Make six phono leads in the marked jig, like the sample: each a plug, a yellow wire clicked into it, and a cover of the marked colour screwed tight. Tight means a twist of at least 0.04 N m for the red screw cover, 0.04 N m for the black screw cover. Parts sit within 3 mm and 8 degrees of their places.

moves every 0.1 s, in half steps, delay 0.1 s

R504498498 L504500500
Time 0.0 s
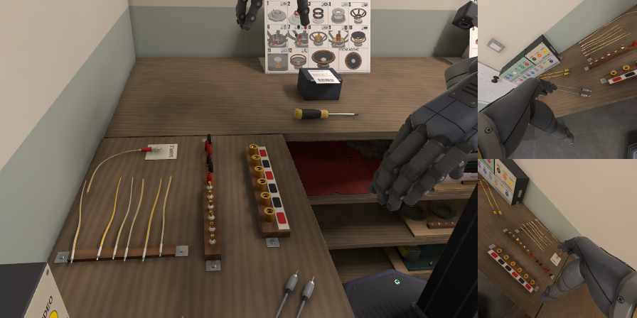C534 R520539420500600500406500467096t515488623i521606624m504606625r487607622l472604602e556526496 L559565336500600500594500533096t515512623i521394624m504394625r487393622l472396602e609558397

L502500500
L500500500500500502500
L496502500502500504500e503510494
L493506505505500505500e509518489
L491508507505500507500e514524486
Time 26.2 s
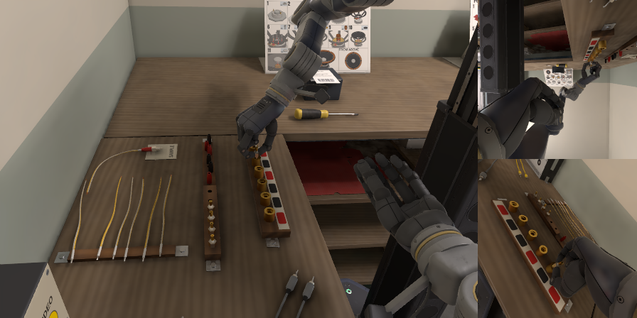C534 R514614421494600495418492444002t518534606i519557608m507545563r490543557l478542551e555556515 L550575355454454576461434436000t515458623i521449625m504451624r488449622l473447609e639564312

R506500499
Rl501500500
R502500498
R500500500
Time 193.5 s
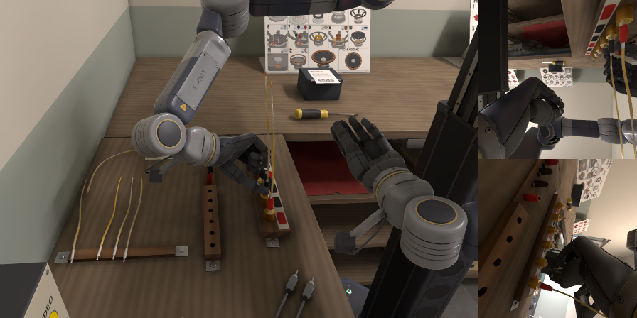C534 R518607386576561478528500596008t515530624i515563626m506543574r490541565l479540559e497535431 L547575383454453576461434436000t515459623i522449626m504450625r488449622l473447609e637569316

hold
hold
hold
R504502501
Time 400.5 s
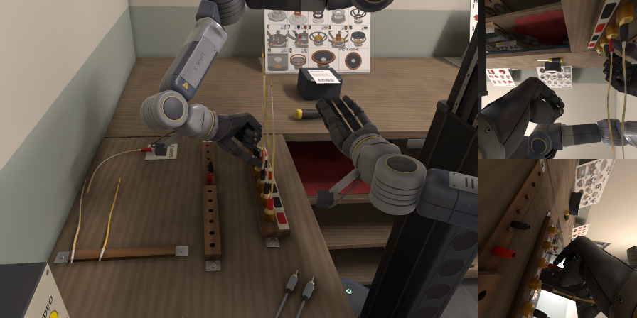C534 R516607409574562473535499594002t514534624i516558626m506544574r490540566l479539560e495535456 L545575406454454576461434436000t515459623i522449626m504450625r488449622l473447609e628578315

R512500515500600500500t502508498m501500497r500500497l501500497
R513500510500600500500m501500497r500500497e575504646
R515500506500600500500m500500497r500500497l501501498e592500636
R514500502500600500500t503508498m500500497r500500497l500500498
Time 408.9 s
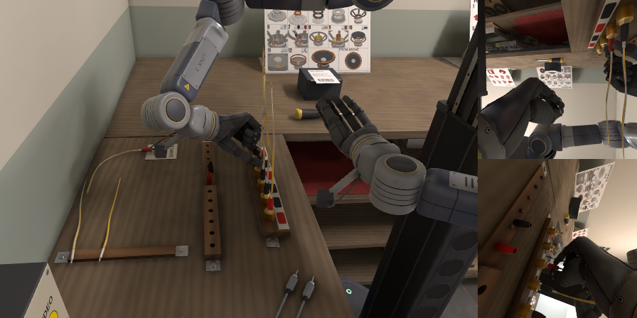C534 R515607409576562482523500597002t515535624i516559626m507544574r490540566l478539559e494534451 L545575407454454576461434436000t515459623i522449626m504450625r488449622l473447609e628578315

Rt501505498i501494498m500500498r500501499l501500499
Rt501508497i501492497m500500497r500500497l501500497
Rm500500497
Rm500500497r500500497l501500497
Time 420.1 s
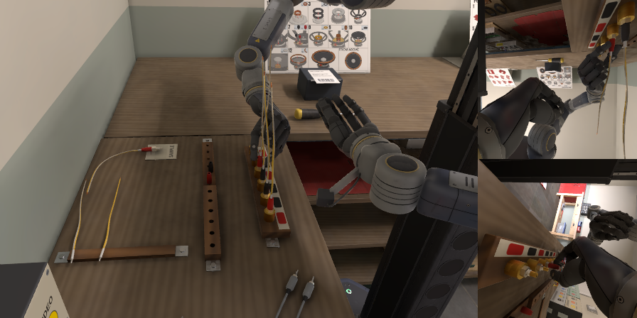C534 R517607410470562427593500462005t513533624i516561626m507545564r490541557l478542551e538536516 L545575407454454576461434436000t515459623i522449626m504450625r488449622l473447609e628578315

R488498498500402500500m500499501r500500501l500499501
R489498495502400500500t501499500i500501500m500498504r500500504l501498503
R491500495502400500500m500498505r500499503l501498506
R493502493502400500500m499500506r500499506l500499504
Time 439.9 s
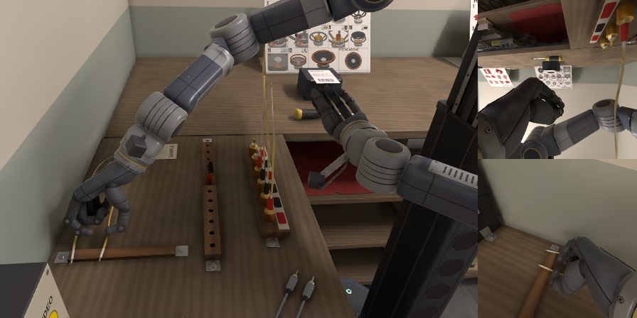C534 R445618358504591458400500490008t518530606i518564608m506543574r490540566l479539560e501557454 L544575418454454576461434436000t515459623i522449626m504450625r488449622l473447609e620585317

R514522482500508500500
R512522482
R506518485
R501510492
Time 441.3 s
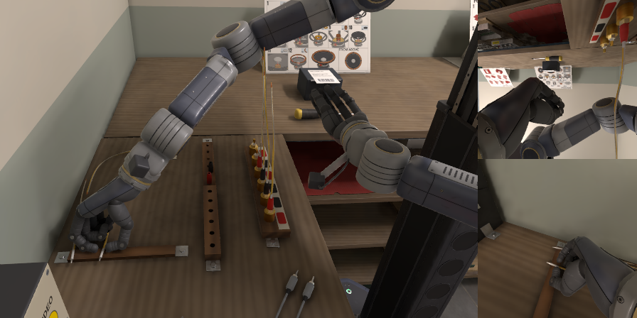C534 R447623354502591458400500494003t518534606i518559607m506543574r490540566l479539560e503560448 L544575418454454576461434436000t515459623i522449626m504450625r488449622l473447609e620585317

Rt499502501i500496501
Rt499502501i500496501
Ri500496500
Rt500503500i501496500
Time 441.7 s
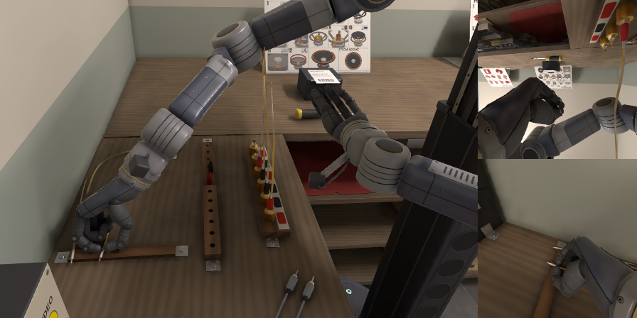C534 R447623354502591458400500494000t518536606i519554608m506543574r490540566l479539560e503560448 L544575418454454576461434436000t515459623i522449626m504450625r488449622l473447609e620585317

Ri500497500
Rt500504500
Rt500500499i500499499
Rt500502498i501496497m500500498r500501498l500501498
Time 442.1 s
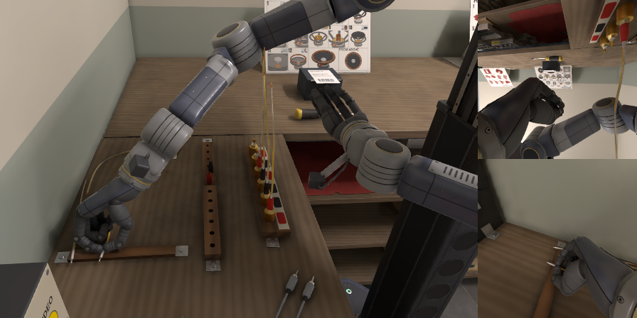C534 R447623354502591458400500494000t518538606i519552608m506543574r490540566l479539560e503560448 L544575418454454576461434436000t515459623i522449626m504450625r488449622l473447609e620585317

Rt500503498i501495497m500500497r500500497l501500497
Rm500500497r500500497l501501497
Rm500500497r500500497l501501497
Rm500500497r500500497
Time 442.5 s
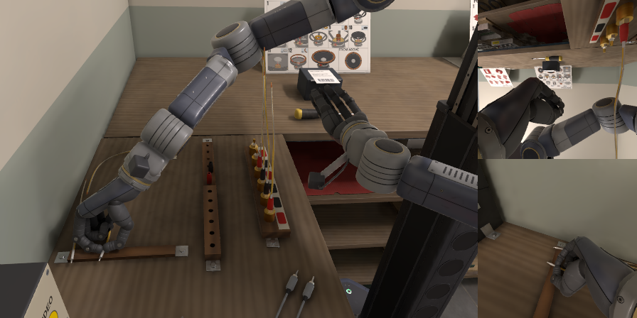C534 R447623354502591458400500494000t518537606i519552608m506544571r490540563l479540556e503560448 L544575418454454576461434436000t515459623i522449626m504450625r488449622l473447609e620585317

hold
Rm500500497r500500497l500500498
R502496502
R502486502500498500500m500500497r500501497l500500498
R504468500499490506500i501497498m500500497l500501498e492484515
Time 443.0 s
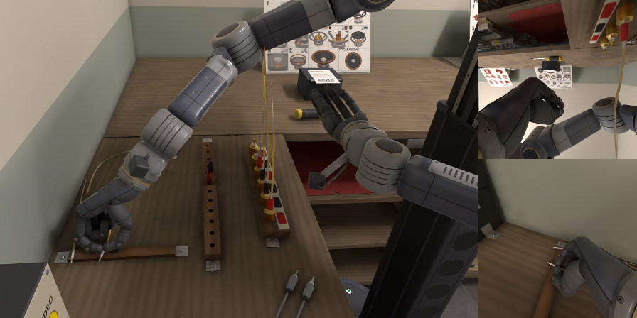C534 R447623354502591458400500494000t518537606i519551608m506544567r490540559l479540553e503560448 L544575418454454576461434436000t515459623i522449626m504450625r488449622l473447609e620585317

R506454499500480516500t500502499i501498499m500501498r500502499l500501499e491480525
R509444505503466528500i500498499m500501500r500501501l500500501e491476539
R514438512507452539500m500500502e491470556
R518440532512446547500r500500502l500499502e495464573
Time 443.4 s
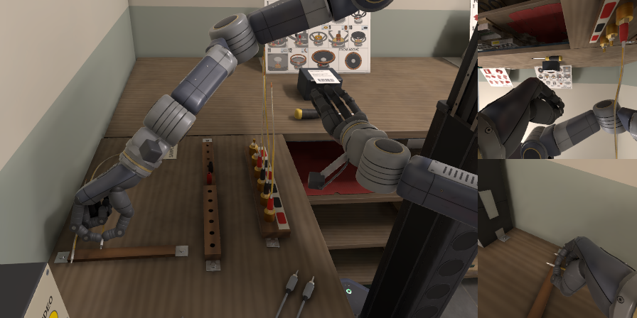C534 R447614354498591459403488479000t518537606i520551608m506544565r490542558l478541552e501556454 L544575418454454576461434436000t515459623i522449626m504450625r488449622l473447609e620584317

R527446551514444549500
R533452566516444550500
R538460576519446552500t500503499i501497498
R543466583521448554500r499500499l501501499
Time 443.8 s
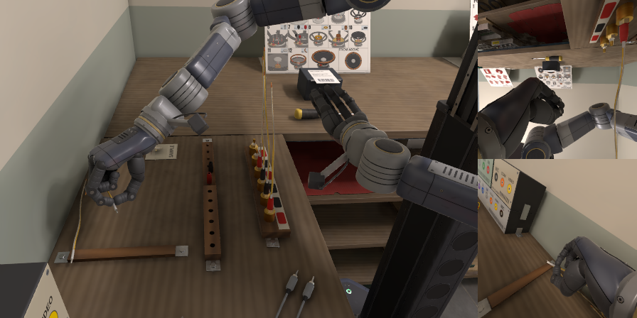C534 R452602364479591464430461440000t518537606i519552608m506544566r490542560l478540554e501548472 L544575418454454576461434436000t515459623i522449626m504450625r488449622l473447609e620585317

R547470589523450556500t500504498m500500499
R552476592525452557500i500496497m500501498r500501498l500501498
R554478594525454557500m500501497r500501498
R560480593523458556500t500505498i501495497r500501498l500501498
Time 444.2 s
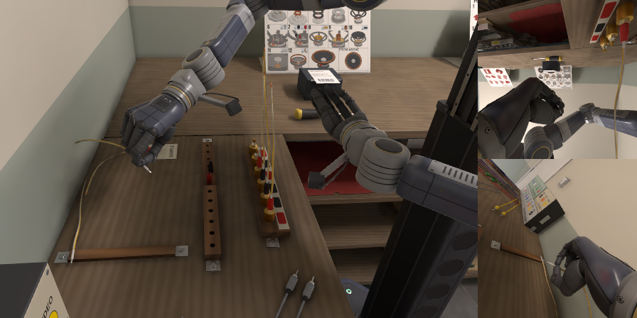C534 R461595384454583467478453414000t518538606i519552608m506544566r490542558l478541553e511541494 L544575418454454576461434436000t515459623i522449626m504450625r488449622l473447609e620585317

R564484591523460554500
R571486586523460552500
R577486581520462550500
R580490573518466546500
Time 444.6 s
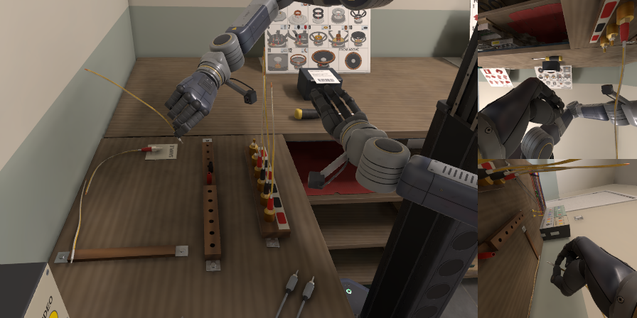C534 R474590403434565462524469408000t518538606i519552608m506545563r490543557l478542551e532538513 L544575418454454576461434436000t515459623i522449626m504450625r488449622l473447609e620585317

R583494564515466542500
R585502552513468537500e618510525
R586510542508470531500
R580524528503472526500
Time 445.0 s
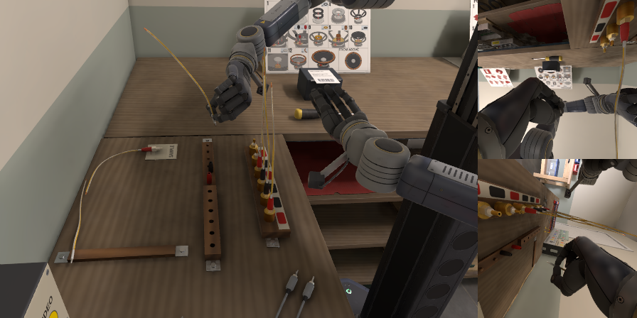C534 R492588418427546450553492415000t518538606i519552608m506545563r490543557l478542551e558538522 L544575418454454576461434436000t515459623i522449626m504450625r488449622l473447609e620585317

R572536515501472522500
R561542502496476519500
R548546494492480515500e527536487
R537544491495486505500e496514497
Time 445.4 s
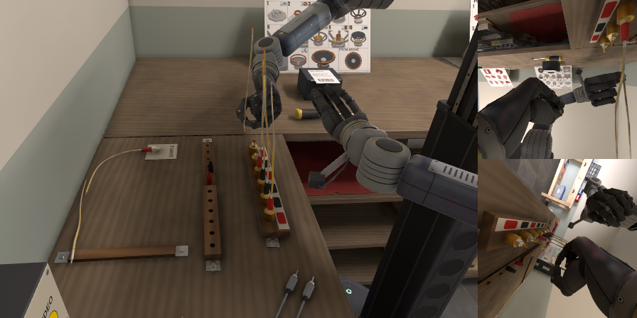C534 R509594421431533435569504428000t518538606i519552608m506545563r490543557l478542551e576545520 L544575418454454576461434436000t515459623i522449626m504450625r488449622l473447609e620585317

R529536490499492494500
R515520494501496492500t500503498i500496498
Rt500502499i500497499m500499502r500500501l501499501
Rm500499503r500499502l501499502
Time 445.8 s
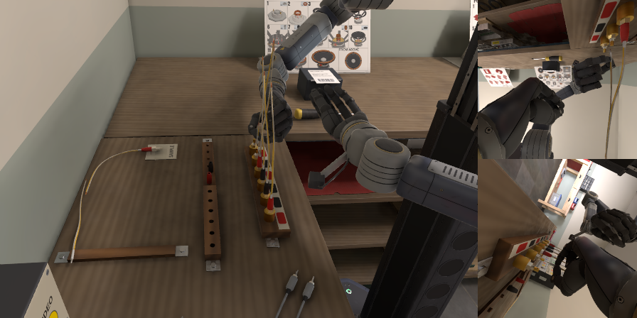C534 R515602419436531430574502433000t518538606i519552608m506545563r490543557l478542551e575548520 L544575418454454576461434436000t515459623i522449626m504450625r488449622l473447609e620585317

Rr500499503l501499503
Rm500500502
hold
hold
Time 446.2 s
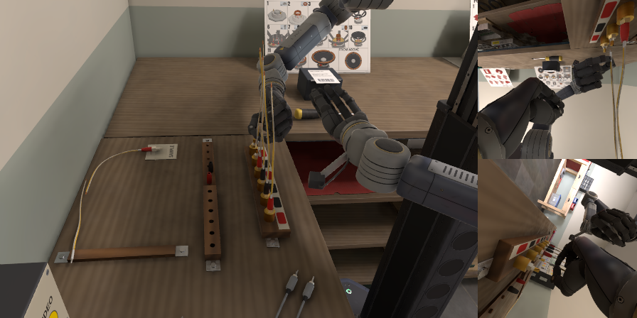C534 R515602419436531430574501433000t518537606i519551608m506544566r490542559l479541554e575548520 L544575418454454576461434436000t515459623i522449626m504450625r488449622l473447609e620585317

hold
hold
hold
hold
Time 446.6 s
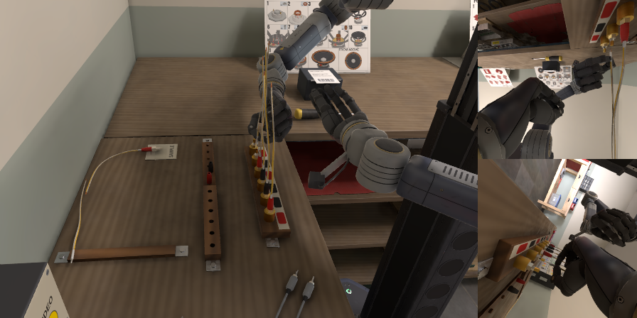C534 R515602419436531430574501433000t518537606i519551608m507544567r490542560l479541554e575548520 L544575418454454576461434436000t515459623i522449626m504450625r488449622l473447609e620585317

hold
hold
hold
R501502494497500506500
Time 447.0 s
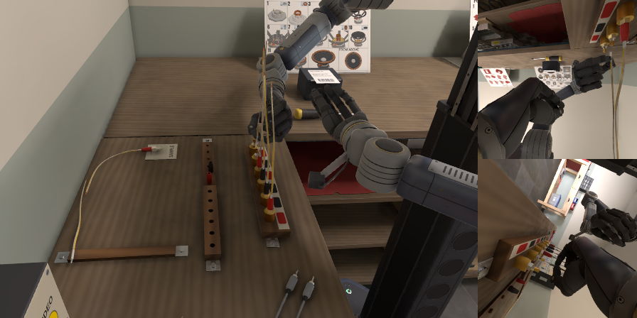C534 R515602419436531430574501433000t518537606i519551608m507544567r490542560l479541554e575548520 L544575418454454576461434436000t515459623i522449626m504450625r488449622l473447609e620585317

R503504490495500511500e505516493
R503506494495500507500e496506499
R502508498498500502500
R500508500
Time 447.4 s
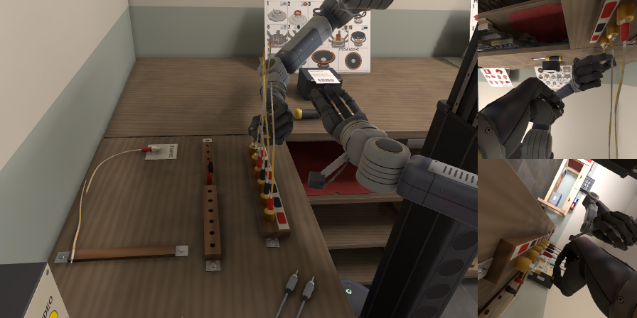C534 R515602418435526429574503433000t518537606i519551608m507544567r490542560l479541554e575550519 L544575418454454576461434436000t515459623i522449626m504450625r488449622l473447609e620585317

R500506500
hold
hold
R502500498
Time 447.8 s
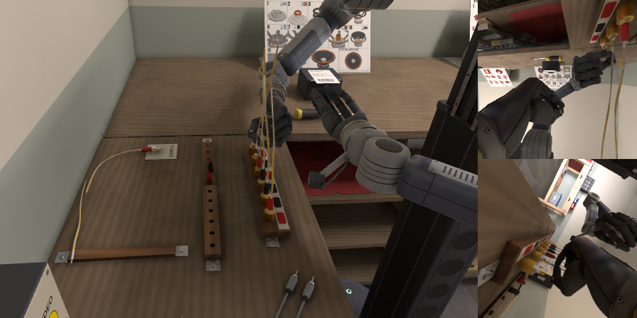C534 R515604418435526429574503433000t518537606i519551608m507544567r490542560l479541554e575550519 L544575418454454576461434436000t515459623i522449626m504450625r488449622l473447609e620585317

hold
hold
hold
R502500500t500505498i501495497m500500501r500500501
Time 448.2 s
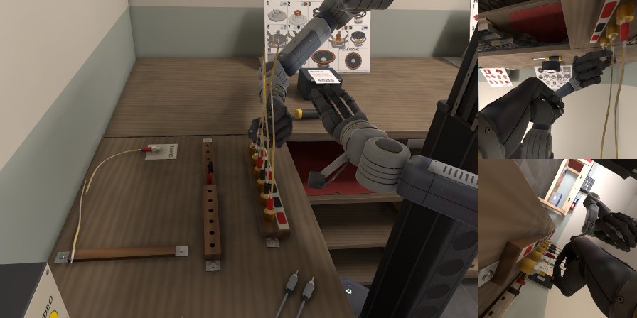C534 R515604418435526429574503433000t518537606i519551608m507544567r490542560l479541554e575550519 L544575418454454576461434436000t515459623i522449626m504450625r488449622l473447609e620585317

R502502500t501508495i502492494r500500499
R502504500t501511494i502490493m500501498r500500498l500500499
R502506498m500500497l500500498
R502510498m500500497r500501498
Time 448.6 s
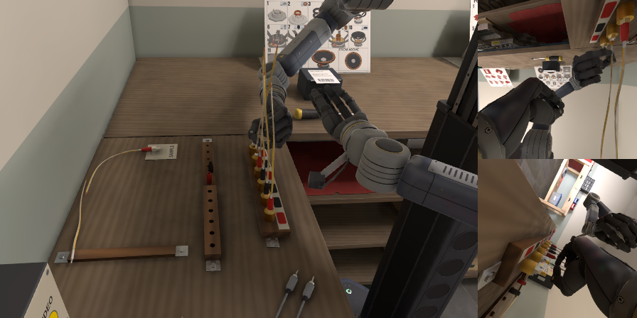C534 R515605418435526429574503433000t518538606i519551608m507544566r490542559l479541554e575550519 L544575418454454576461434436000t515459623i522449626m504450625r488449622l473447609e620585317

R502512500i502489492m500501498r500501498l500501498
R500510500t502513493i502487491
Rt503515491i503485489
Rt504517490i504483487m500500499r499501499
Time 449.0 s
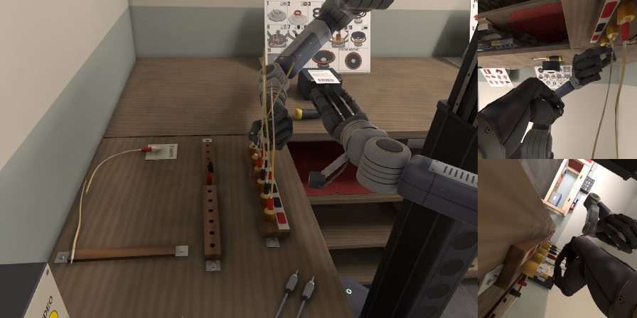C534 R515605418435526429574503433000t516538606i519551608m507545563r490543557l478542551e575551518 L544575418454454576461434436000t515459623i522449626m504450625r488449622l473447609e620585317

Rt504519488i504482485
Rt505521486i505480483
Rt505522485i505479482
hold
